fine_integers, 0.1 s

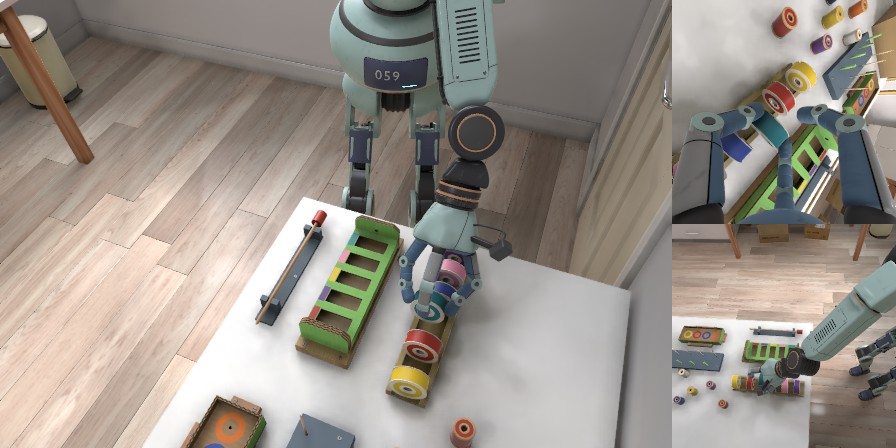R 708 72 89, 61 -19 -77, 9 -95 31, 47, tips 0 -34 147, 22 13 145, -30 19 147. Camera 1127 25 757, -64 -12 -76, -11 99 -6
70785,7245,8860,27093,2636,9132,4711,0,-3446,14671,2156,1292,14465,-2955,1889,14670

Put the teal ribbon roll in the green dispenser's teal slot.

69364,5502,12332,26694,2599,9703,3185,0,-2720,14513,2181,1241,14429,-2371,961,14446
